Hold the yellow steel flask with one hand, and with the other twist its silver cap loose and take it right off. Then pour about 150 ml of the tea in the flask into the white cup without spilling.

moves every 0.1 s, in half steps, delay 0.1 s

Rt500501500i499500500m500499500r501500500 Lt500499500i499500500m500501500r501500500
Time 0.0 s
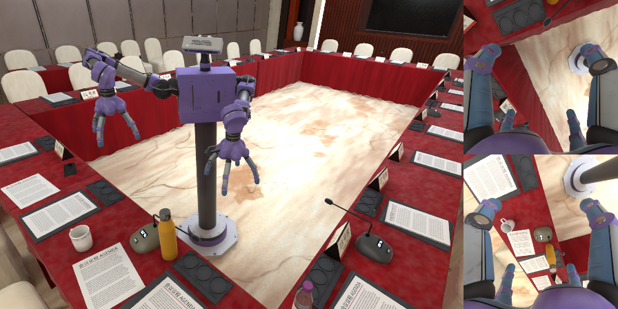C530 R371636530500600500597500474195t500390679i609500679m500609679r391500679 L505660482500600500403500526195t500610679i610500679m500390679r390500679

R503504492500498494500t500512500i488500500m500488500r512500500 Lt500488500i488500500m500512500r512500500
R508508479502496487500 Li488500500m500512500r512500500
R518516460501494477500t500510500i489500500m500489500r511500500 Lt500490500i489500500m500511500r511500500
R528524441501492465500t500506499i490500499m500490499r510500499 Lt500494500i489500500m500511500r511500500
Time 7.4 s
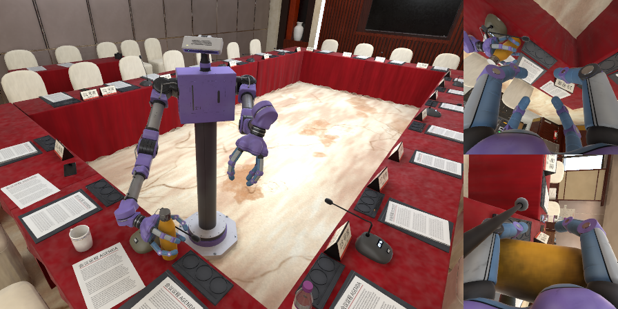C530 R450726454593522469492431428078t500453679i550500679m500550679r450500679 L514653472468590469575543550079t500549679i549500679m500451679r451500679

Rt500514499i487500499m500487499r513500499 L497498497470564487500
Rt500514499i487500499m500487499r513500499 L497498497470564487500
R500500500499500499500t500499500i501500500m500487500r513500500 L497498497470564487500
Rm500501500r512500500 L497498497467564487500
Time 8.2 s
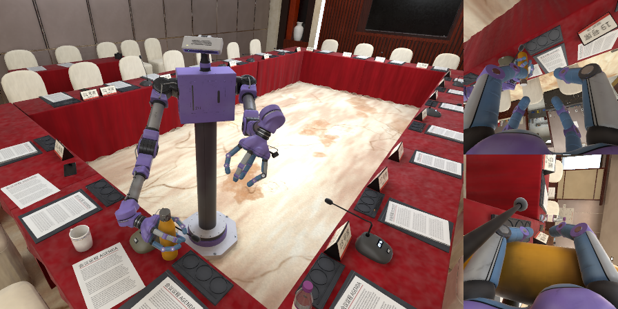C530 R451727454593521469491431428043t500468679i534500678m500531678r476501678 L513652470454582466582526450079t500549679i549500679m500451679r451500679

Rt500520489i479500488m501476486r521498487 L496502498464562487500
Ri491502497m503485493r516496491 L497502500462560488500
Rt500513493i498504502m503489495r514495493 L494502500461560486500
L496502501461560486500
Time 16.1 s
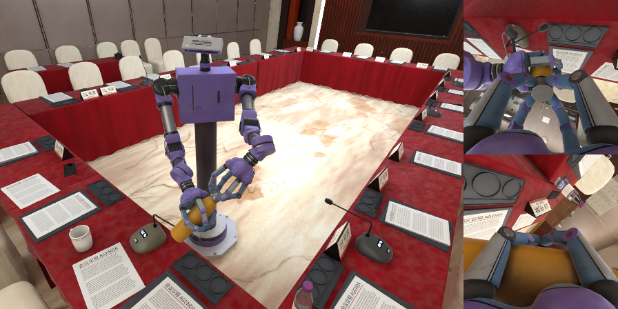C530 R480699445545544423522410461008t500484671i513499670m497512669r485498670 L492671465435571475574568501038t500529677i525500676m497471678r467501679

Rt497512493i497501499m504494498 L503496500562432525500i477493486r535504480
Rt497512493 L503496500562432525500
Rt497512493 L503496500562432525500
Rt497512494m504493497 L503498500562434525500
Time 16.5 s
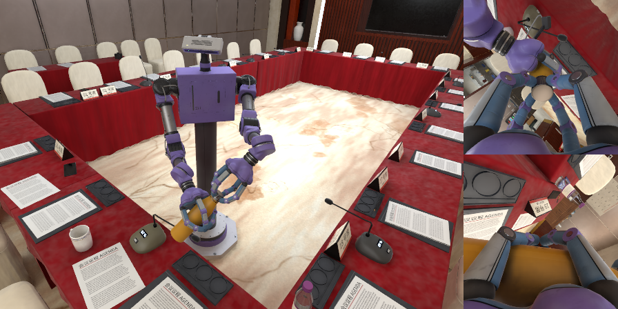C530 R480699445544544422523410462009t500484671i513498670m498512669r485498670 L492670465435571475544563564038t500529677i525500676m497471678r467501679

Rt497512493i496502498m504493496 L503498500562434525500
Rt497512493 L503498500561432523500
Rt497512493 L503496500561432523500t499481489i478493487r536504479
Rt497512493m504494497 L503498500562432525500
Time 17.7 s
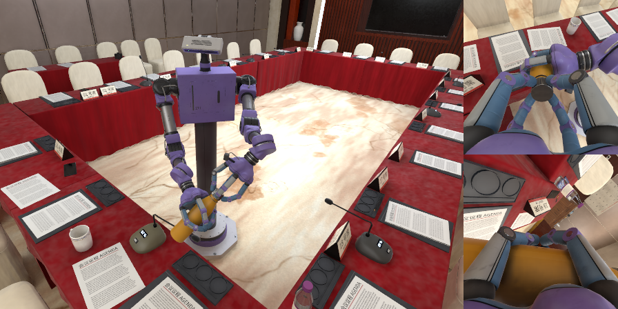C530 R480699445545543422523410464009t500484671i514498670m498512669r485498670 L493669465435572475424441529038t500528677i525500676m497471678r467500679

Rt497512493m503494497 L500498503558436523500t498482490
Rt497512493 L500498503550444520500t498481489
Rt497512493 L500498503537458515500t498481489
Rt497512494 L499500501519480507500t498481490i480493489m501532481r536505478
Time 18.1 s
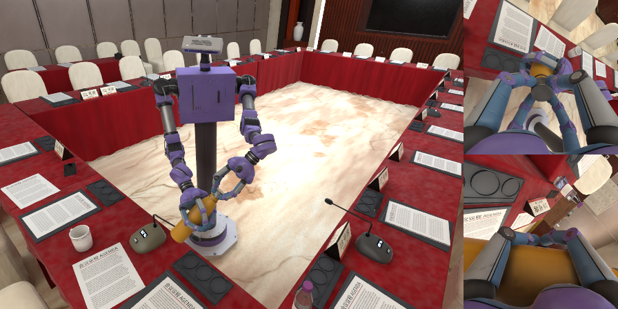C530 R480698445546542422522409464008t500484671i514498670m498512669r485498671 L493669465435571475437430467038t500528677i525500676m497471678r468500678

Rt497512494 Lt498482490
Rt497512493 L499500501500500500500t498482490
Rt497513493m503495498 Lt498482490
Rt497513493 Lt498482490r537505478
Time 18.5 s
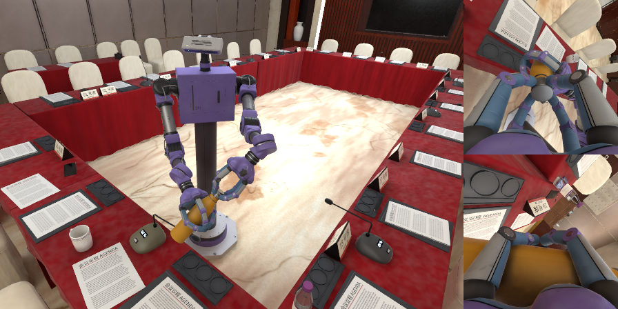C530 R480699445546542422522409464008t500483672i514498670m498512669r485498671 L493669465435572475442432455038t500528677i525500677m498471678r468500678

Rt497512493 L504494502497502500500t498482490
Rt497513493 L517480507496504498500t498482490i481493490
R496502498t497513493 L529466512493508498500t498482490
R485508498t497512493 L536458516492512497500t498482490m502532481
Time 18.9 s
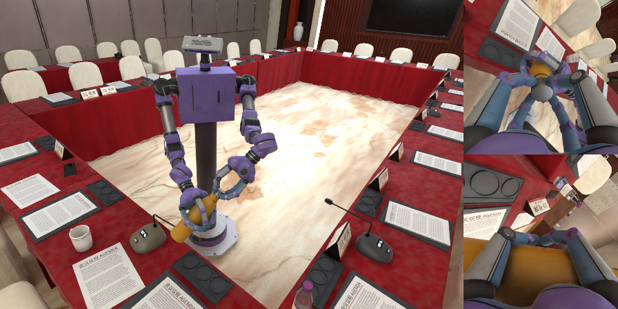C530 R480698445546542422522409464009t500484671i514498670m498512669r485498671 L494667466435571475442431457038t500528677i525500677m498471678r468500678

R470512500503504503500t497513493 L532452517490514495500t498482490
R451510506504510504500t497513493r512492494 L517444517489514497500t497482490i482493490r537505477
R433506512502514506500t497512493 L502440517487516498500t497482490
R415500516502518506500t497513493 L488440516487518498500t497482490
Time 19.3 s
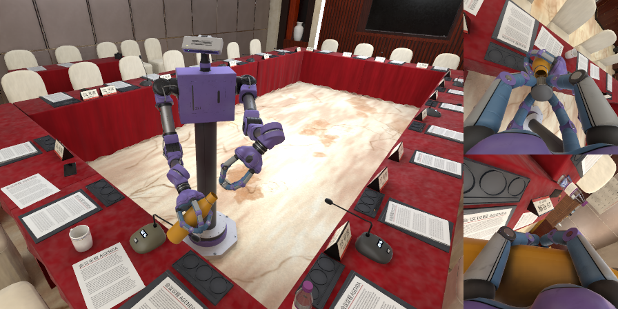C530 R475701445545543422521410462009t500484671i514498670m498512669r485498671 L500659469434571475437430466038t500528677i525500677m498471678r468500678

R404498521505520506500t497513493 L476442516489518497500t497482490
R399494525505522506500t497513493 L471442515489518497500t497482490i482493491
R398492527505524506500t497513493 L472444514490518498500t497482490i483493491
R396494528505526506500t497513493 L472442514490518498500t497482490
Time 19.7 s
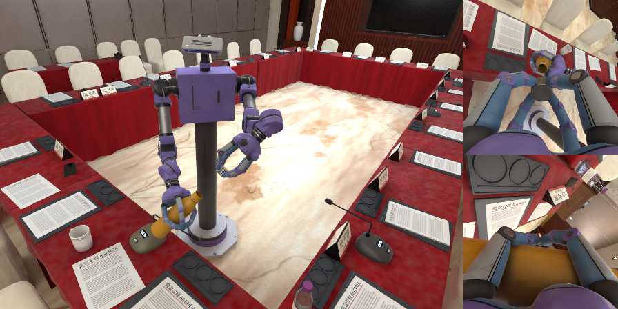C530 R454701449531546417517411458009t500484671i514498670m498512669r485498671 L496645473433570477432429483038t500528677i525500677m498471678r468500678

R395494526505526506500t497513493 L474444515489518499500t497482490
R396500528507524505500t497513493 L474442515487516498500t497482490
R396502528507524505500t497513493 L475444514489516497500t497482490
R395506526507526507500t497513493 L472440514489518497500t497482490
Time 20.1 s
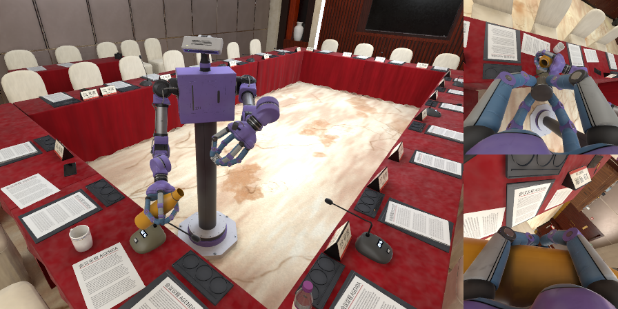C530 R431701455515549414510413453009t500484671i514498670m498512669r485498671 L491633476431570479429429498038t500528677i526500677m498471678r468500678

R395508526507526507500t497513493 L472442514490518498500t497482490
R396510528505524506500t497513493 L474444515489518499500t497482490
R396514528507524505500t497513493 L474444515489516499500t497482490
R398516527508524506500t497513493 L474442515487516498500t497482490
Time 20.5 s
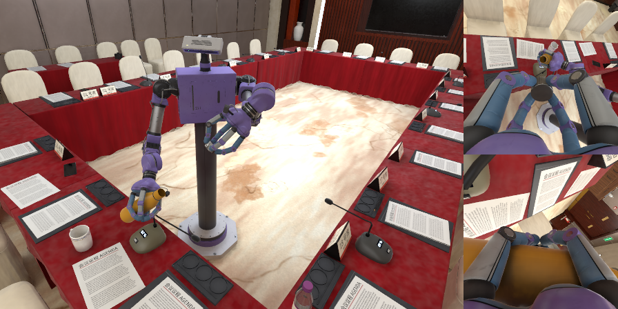C530 R409703461499551414503414449009t500484671i514498670m498512669r485498671 L485620479430569483429431513038t500528677i526500677m498471678r468500678

R398518527508524506500t497513493r512491494 L472442514489518497500t497482490r537505476
R398518527507526505500t497513493 L472444514490518498500t497482490
R398518527507526505500t497513493 L472442514489516499500t497482490
R398518527508524506500t497513493 L475442514487516498500t497482490i483492491m500532480
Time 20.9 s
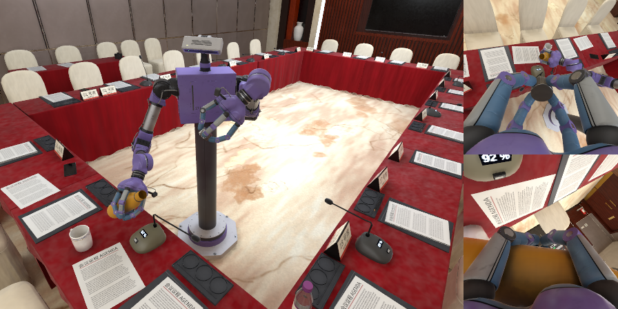C530 R386707467483553417495416446009t500484671i514498670m498512669r485498671 L479608482429569486430434527038t500528677i526500677m498471678r468500678

R398518527508524506500t497513493 L475442514487516498500t497482490
R398518527507524505500t497513493 L474442515487518498500t497482490
R399518525507524505500t497513493 L474444515490518498500t497482490
R398518527508524503500t497513493r512492493 L474444515490516498500t497482490m500532481
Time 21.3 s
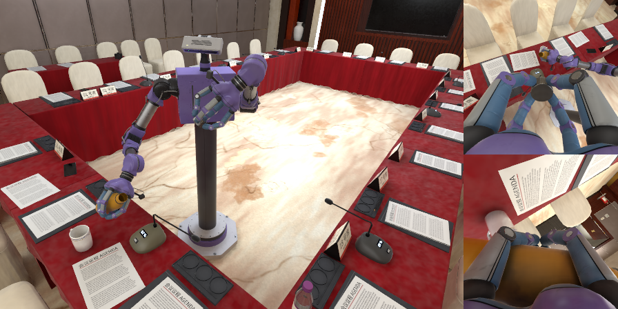C530 R364712473467555423488417446009t500484671i514498670m498512669r485498671 L473596485429569488433438542038t500529677i526500677m498471678r468500678

R398518527508524503500t497513493 L477448513489514499500t497482490i484492492
R398518527510524505500t497513493 L482458510490512498500t497482490
R399520525508524503500t497513493 L488472508493508498500t497482490
R399522525507526505500t497513493r511491495 L494486502t497482490
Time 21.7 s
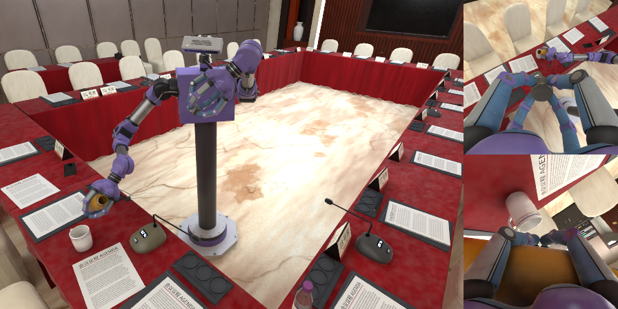C530 R341716478454557432480418446009t500484671i514498670m498512669r486498670 L468585488428569491438443553038t500529677i526500677m498471678r468500678

R402526525507524505500t497513493 Lt497482490
R405534526508524503500t497513493 Lt497482490
R416542523508520503500t497513493 Lt497482490
R441550518508514503500t497513493 Lt497482490r537505476
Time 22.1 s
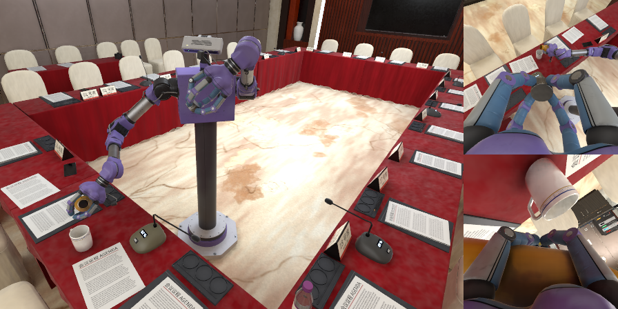C530 R320723484441557443472419448009t500484671i514498670m498512669r485498671 L467583488429569491438444555038t500529677i526500677m498471678r468500678

R464552513511510503500t497513493 Lt497482490
R481546512515506505500t497513493 Lt497482490
R491538511517502507500t497513493 Lt497482490
R495528510517502507500t497513493 Lt497482490
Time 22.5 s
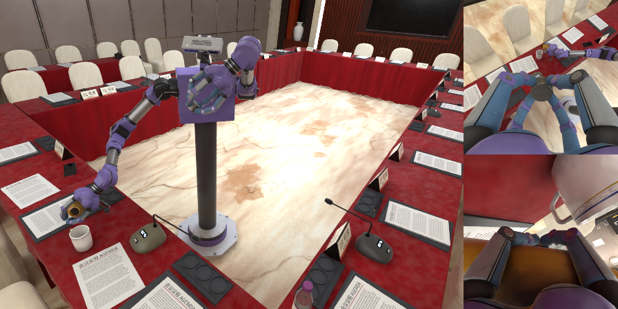C530 R310734487435558451471421446009t500484671i514498670m498512669r485498671 L467583488429569491438444555038t500529677i526500677m499471678r468500678

R495520507512502505500t497513493 Lt497482490
R498512504510500502500t497513492r512492493 Lt497482490
R500504503t497513492 Lt497482490r538505476
R501500501506500498500t497513493 Lt497482490
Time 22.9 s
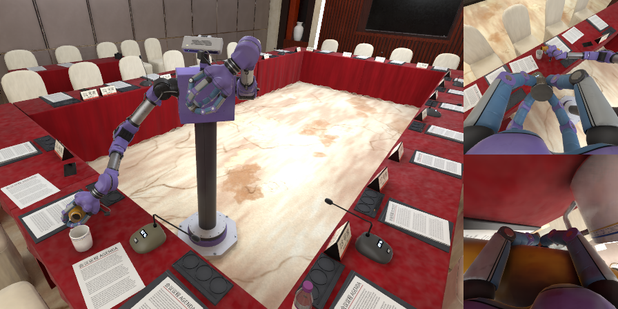C530 R308739489433559456473424440009t500484671i514498670m498512669r485498671 L467583488429569491438444555038t500529677i526500677m499471678r468500678

Rt497512493 Lt497482490m499532481
Rt497512493r511492495 Lt497482490
R501496501504500499500t497513493 Lt497482490
Rt497513493 Lt497482490
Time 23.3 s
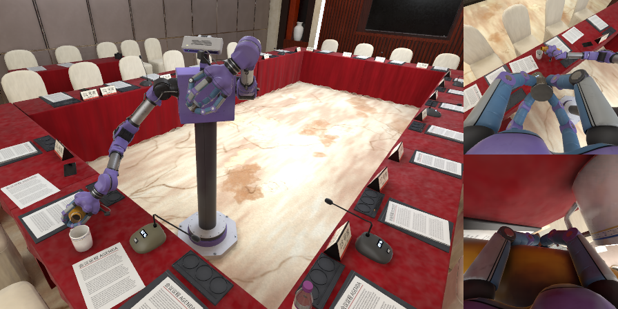C530 R308740489433560456473425439009t500484671i514498670m498512669r486498670 L467583488429569491438444555038t500529677i526500677m498471678r468500678

Rt497513493 Lt497482490
R500492500t497513493 Lt497482490i484491492
R500482500t497513493 Lt497482490
R500476500504500499500t497513493 Lt497482490
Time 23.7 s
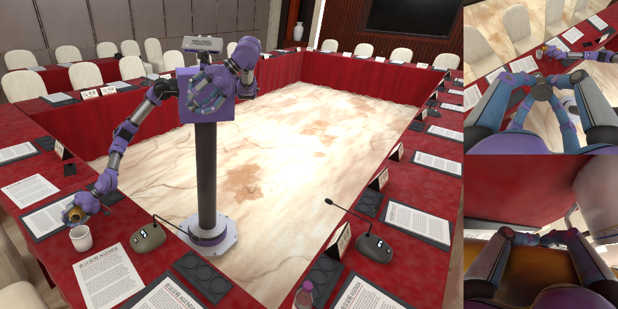C530 R308739489433560456473425439009t500484671i514498670m498512669r485498671 L467583488429569491438444555038t500529677i526500677m498471678r468500678

R500474500t497513493 Lt497482490
R499490501507502499500t497513493 Lt497482490
R496520504510502502500t497513493 Lt497482490i485492492
R497534505515500505500t497513493 Lt497482490
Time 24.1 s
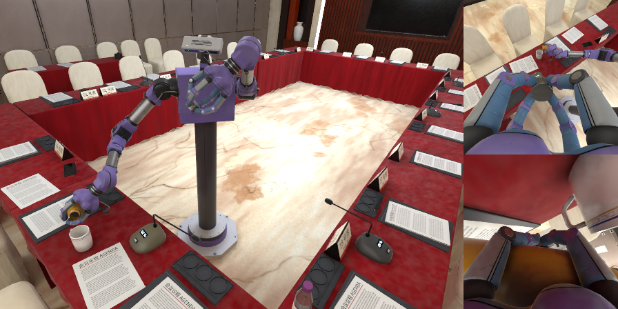C530 R308735489433560457473426439009t500484671i514498670m498512669r485498671 L467583488429569491438444555038t500529677i526500677m498471678r468500678

R498520510522500510500t497513493 Lt497482490
R498492510526500511500t497513493 Lt497482490
R497480511530500513500t497513493 Lt497482490
R495478510528500513500t497513493 Lt497482490
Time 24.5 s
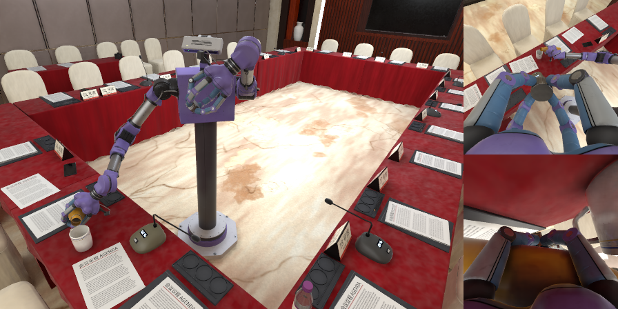C530 R307740491430561464476432431009t500484671i514498670m498512669r485498671 L467583488429569491438444555038t500529677i526500677m498471678r468500678

R498484507521502508500t497513493 Lt497482490
R500488503512502505500t497513493i497502499 Lt497482490
R500490503511500503500t500511495i487502492m502488493r517502490 Lt497482490
R500490503511500503500 Lt497482490r538505475
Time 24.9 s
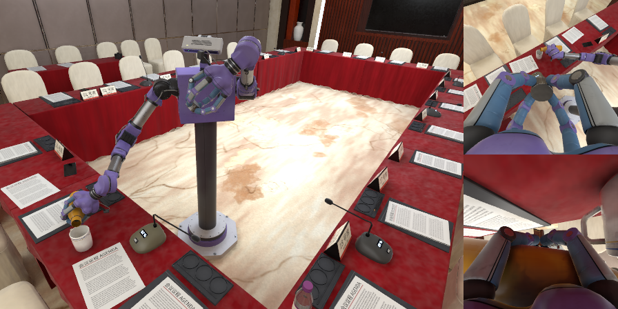C530 R306736493425560474481442421009t500484671i514498670m498512669r485498671 L467583488429569491438444555038t500529677i526500677m498471678r468500678

R501488501511500503500 Lt497481490
R501488501511500503500 Lt497481490m498532481
R500488500511502503500 Lt497482490
R499488501508502503500 Lt497482490
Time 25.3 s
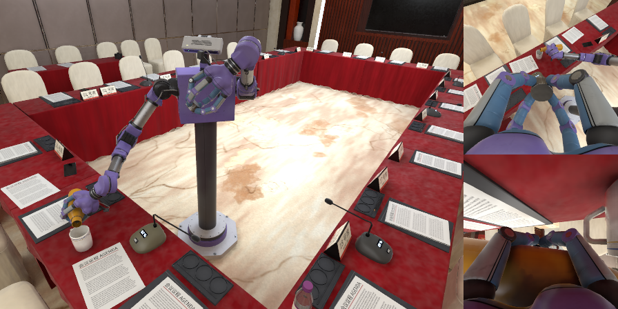C530 R306735493423559477484447417008t500483672i510498667m498512669r486501670 L468583488429569491438444555038t500529677i526500677m498471678r468500678

Lt497482490
Lt497481490
Lt497481490
Lt497481490
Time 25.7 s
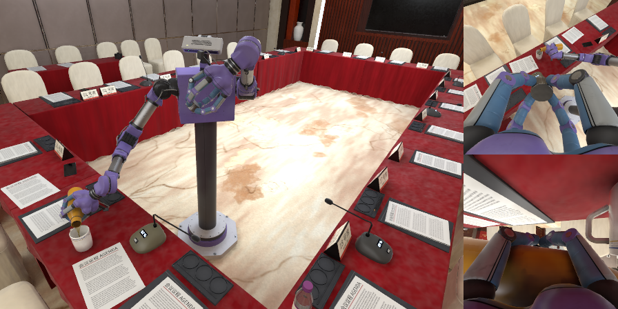C530 R305733494421558480484449416008t500483672i510498667m498512669r486501670 L467583488429569491438444555038t500529677i526500677m498471678r468500678

Lt497482490i485491493
Lt497482490
Lt497481490
Lt497481490i485492492
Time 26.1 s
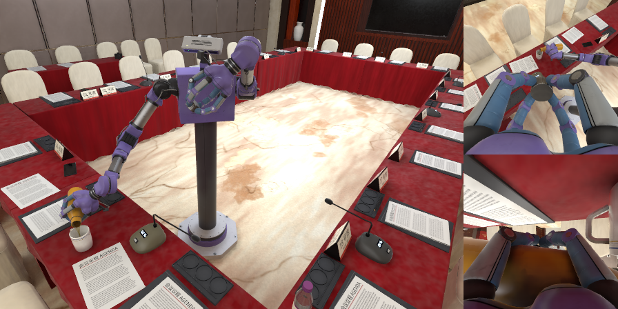C530 R305733494421558480484449416008t500483672i510498667m498512669r486501670 L467583488429569491438444555038t500529677i526500677m498471678r468500678

Lt497481489i485496492m498531481
Lt497480489i485499492m498530482
Lt498479489i486503493m496528483
Lt498478488i487505494m495527484
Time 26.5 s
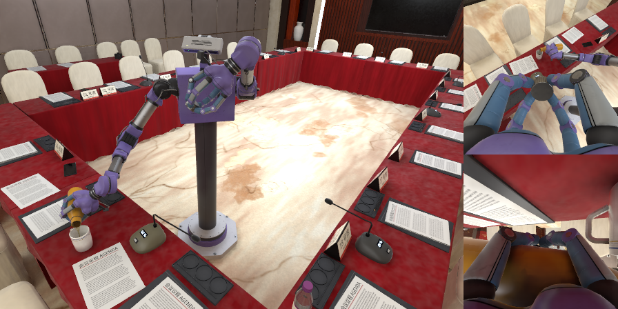C530 R305733494421558480484449416008t500483672i510498667m498512669r486501670 L467583488429569491438444555038t500531678i526493677m501473676r470500677

Lt498478489i486505494r537504477
Lt498478488m494526485
Lt498478488i486505493r536504477
Lt498477488i485506493m494525486
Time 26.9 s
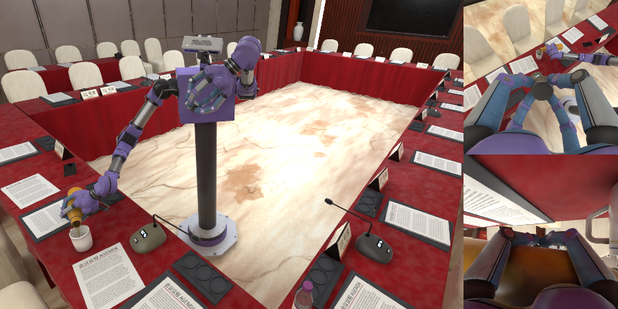C530 R305733494421558480484449416008t500483672i510498667m498512669r486501670 L467583488429569491438444555038t500532678i527495678m501474676r470500677

R503494500504500499500 Lt498477488
R501492501506498500500 Lt498477488i485507493m493524486r536503477
Lt498477487
R500496500503500500500 Lt498477488i485508493m493524487
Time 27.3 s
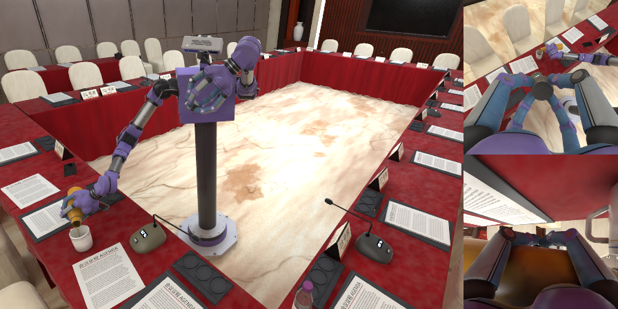C530 R306733494421558480484450415008t500483672i510498667m498512669r486501670 L467583488429569491438444555038t500532678i527496678m501474676r470500677

Lt498477487m492523487
Lt498477487i485509493
R501496501 Lt498477487
Lt498477488i485509493m492522488
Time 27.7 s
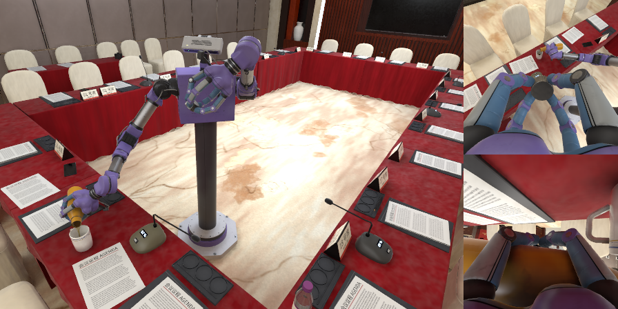C530 R305733494421558480485450415008t500484672i510498667m498512669r486501670 L468583488429569491438444555038t500532678i527496678m501474676r470500676

Lt498476487i485509492
R500498500 Lt498476487i485510492r535504478
Lt498476487i484510492m491521488
Lt498476487m491521489
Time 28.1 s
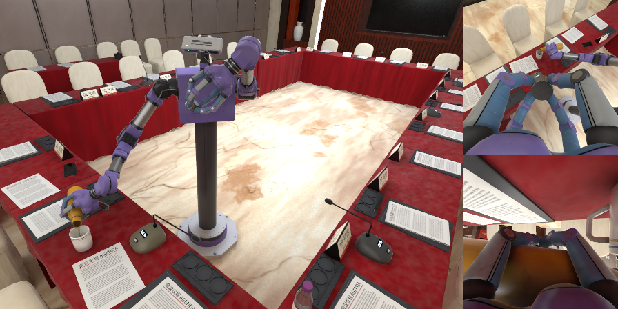C530 R305733494421558480485450415008t500484672i510498667m498512669r486501670 L467583488429569491438444555038t500532678i528497678m501474676r471499676

Lt498476487i484510492m491520489
Lt498476487
Lt498476487i484511492
Lt498476487m491519490
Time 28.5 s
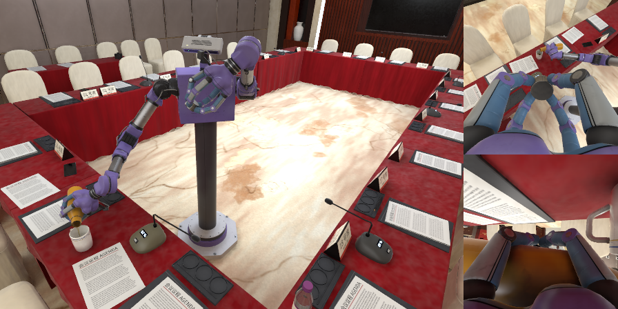C530 R305733494421558480485450415008t500484672i510498667m498512669r486501670 L467583488429569491438444555038t500532678i528498678m501474676r471499676

Lt498476486
Lt498476486i483511491m491518490r534505478
Lt498476486
Lt498476487m491518491r534506479
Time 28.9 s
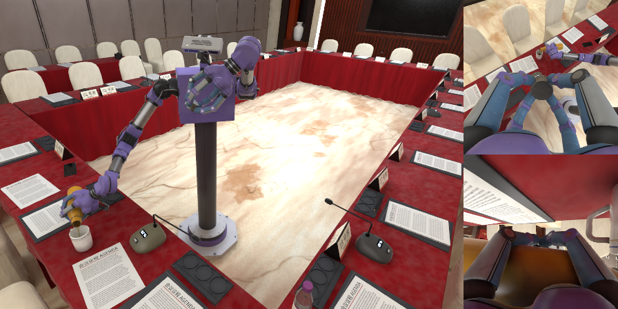C530 R305733494421558480485450415008t500484672i510498667m498512669r486501670 L467583488429569491438444555038t500532678i529498678m501474676r472499676

Lt498476487i482511491m491517491
Lt498475487r533506479
Lt498475487i482512491
Lt498475487m491516492r532507480
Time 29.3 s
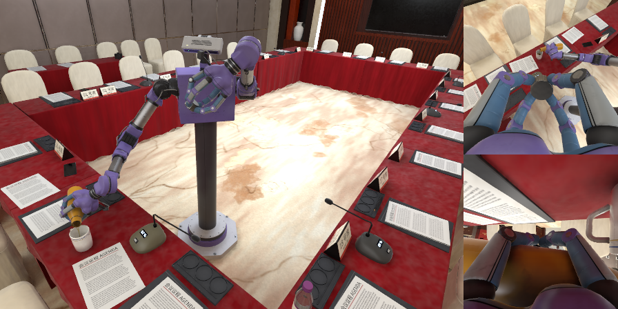C530 R305733494421558480485450415008t500484672i510498667m498512669r486501670 L467583488429569491438444555038t500532678i529499678m500474676r472499676

Lt498475486i481512490r533507479
Lt498475486m492515492
Lt498475486
Lt498475486r533508479
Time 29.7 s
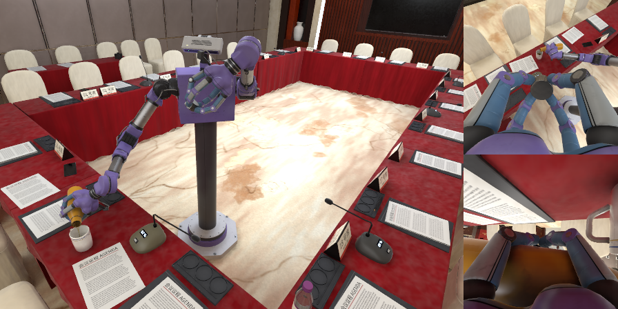C530 R305733494421558480485450415008t500484672i510498667m498512669r486501670 L467583488429569491438444555038t500532678i529499679m499474676r472499676

Lt498475486m493514493
Lt498475486i480512489r533508480
Lt498475486r532509480
Lt498475486
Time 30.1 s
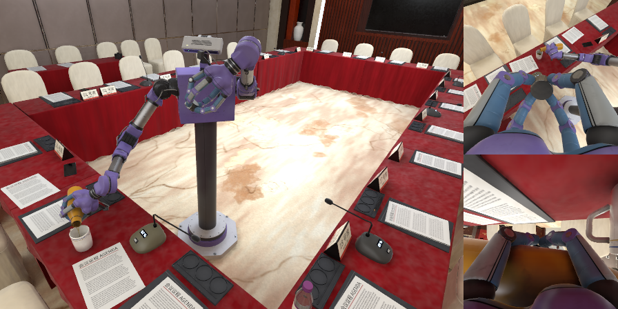C530 R305733494421558480485450415008t500484672i510498667m498512669r486501670 L467583488429569491438444555038t500532678i529499679m499474676r472499676

Lt498475486
Lt498474486m493513494
Lt498474486i479512489r532510481
Lt498474486
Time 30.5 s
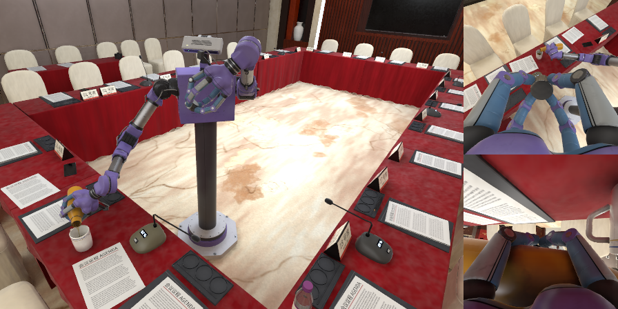C530 R305733494421558480485450415008t500484672i510498667m498512669r486501670 L467583488429569491438444555038t500532678i529499679m499474676r472499676

R500496500504500499500 Lt498474486i479512488m494512494
R500494500506500500500 Lt498474486r532510480
Lt498474486
Lt498474485m495512494
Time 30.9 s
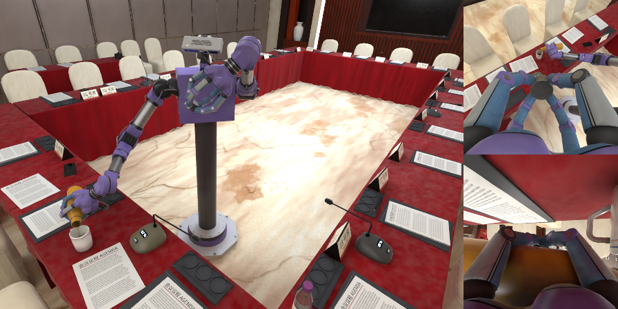C530 R305732494421558481485451414008t500484672i510498667m498512669r486501670 L467583488429569491438444555038t500532678i529499678m499474677r472499676

Lt498474486i478512488r531510481
R503502500497500497500 Lt498474486
R503510500492500494500 Lt498474486
R501516499485500489500 Lt498474485i478512487
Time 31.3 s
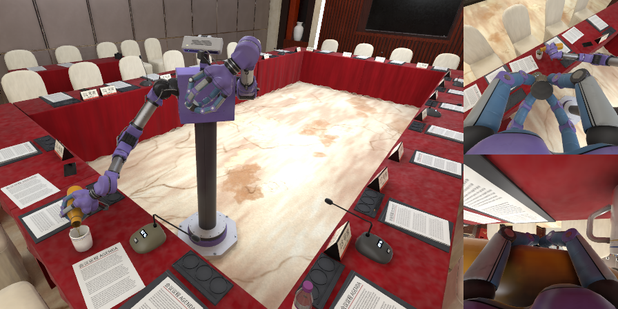C530 R305732494420558481485452414008t500484672i510498667m498512669r486501670 L467583488429569491438444555038t500532678i529499678m499474677r472499676

R502520496480500486500 Lt498474485
R503522495478500487500 Lt498474485i477512487m495511495r531511481
R504520496478500487500 Lt498474485m496511495
R504512496482500489500 Lt498474485
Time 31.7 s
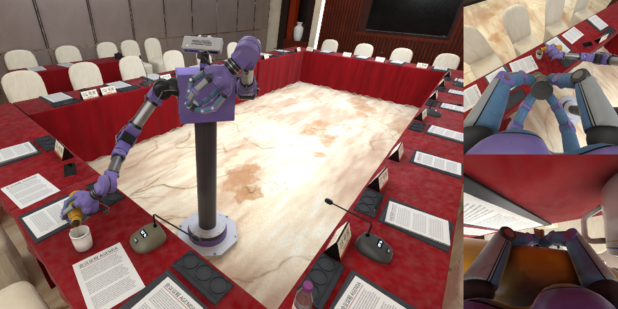C530 R306737493425560473480440422008t500484672i510498667m498512669r486501670 L467583488429569491438444555038t500532678i529499678m499474677r472499676

R503508495486498491500 Lt498474485
R503506495491498492500 Lt498474486
Lt498474485r530511482
Lt498474485
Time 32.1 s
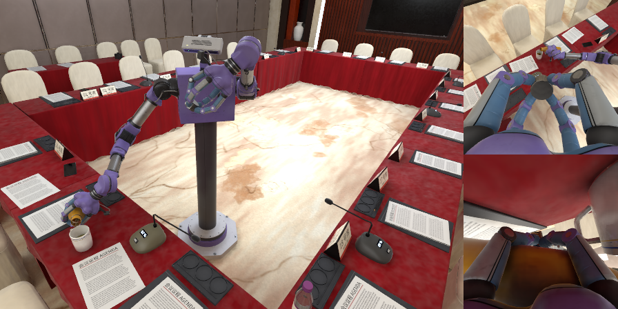C530 R307739491429561465477433429008t500483672i510498667m498512669r486501670 L468583488429569491438444555038t500532678i529499678m499474677r472499676

Lt498474485i476512487
Lt498474485i476512486r531511481
Lt498474485
Lt498474485m497511495r530511482
